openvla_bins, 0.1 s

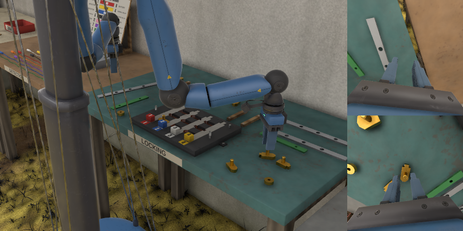R 319 94 1415, -1 89 45, -12 -44 89, 28. L -280 -219 1967, 0 90 45, -20 -44 88, 37. Base. Camera 769, 0 -90 -44

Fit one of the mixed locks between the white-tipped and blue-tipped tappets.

128 128 128 128 128 128 76 128 128 128 128 128 128 100 128 128 128
